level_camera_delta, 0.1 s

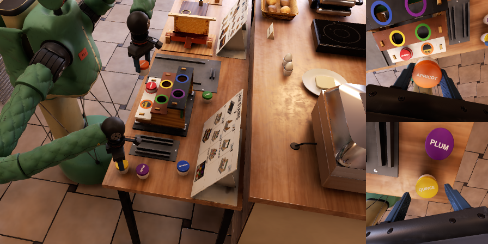R -241 1076 730, 0 100 0, 22 0 -98, 75. L -158 836 1061, 1 100 0, -58 0 -81, 54. Base. Camera 1150, 2 75 66, 100 -2 0

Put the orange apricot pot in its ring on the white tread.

R500500500500500500500 L499549500500483500494 B500500500
